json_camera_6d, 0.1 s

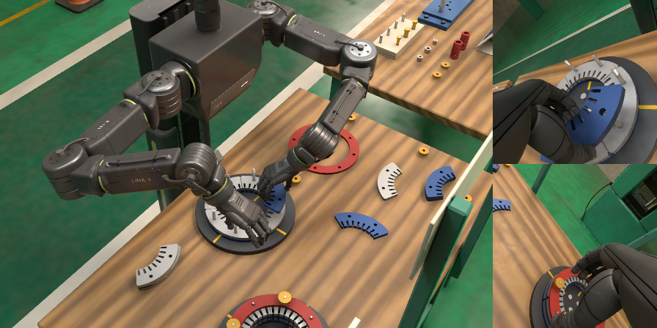R 1 140 1160, 1 69 72, 94 25 -25, 58, tips 13 4 105, 17 75 105, 4 75 106, -11 75 102, -23 77 91. L 76 64 1431, 1 69 72, 100 -7 6, 40, tips 12 -11 105, 18 -63 105, 3 -64 105, -10 -67 102, -23 -59 92. Base. Camera 1172, -1 -69 -72
{"right": {"position": [0.001, 0.140, 1.160], "rotation": [0.351, -0.680, 0.644, 0.936, 0.247, -0.250], "gripper": 0.058, "thumb": [0.013, 0.004, 0.105], "index": [0.017, 0.075, 0.105], "middle": [0.004, 0.075, 0.106], "ring": [-0.011, 0.075, 0.102], "little": [-0.023, 0.077, 0.091]}, "left": {"position": [0.076, 0.064, 1.431], "rotation": [-0.090, -0.720, 0.688, 0.996, -0.071, 0.055], "gripper": 0.040, "thumb": [0.012, -0.011, 0.105], "index": [0.018, -0.063, 0.105], "middle": [0.003, -0.064, 0.105], "ring": [-0.010, -0.067, 0.102], "little": [-0.023, -0.059, 0.092]}, "base": [0.000, 0.000, 0.000]}

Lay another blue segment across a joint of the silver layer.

{"right": {"position": [0.001, 0.140, 1.160], "rotation": [0.351, -0.680, 0.644, 0.936, 0.247, -0.250], "gripper": 0.058, "thumb": [0.013, 0.004, 0.105], "index": [0.017, 0.075, 0.105], "middle": [0.004, 0.075, 0.106], "ring": [-0.011, 0.075, 0.102], "little": [-0.024, 0.076, 0.092]}, "left": {"position": [0.077, 0.068, 1.436], "rotation": [-0.090, -0.719, 0.689, 0.996, -0.072, 0.055], "gripper": 0.026, "thumb": [0.013, -0.039, 0.098], "index": [0.017, -0.047, 0.101], "middle": [0.003, -0.054, 0.103], "ring": [-0.010, -0.064, 0.102], "little": [-0.023, -0.059, 0.092]}, "base": [0.000, 0.000, 0.000]}
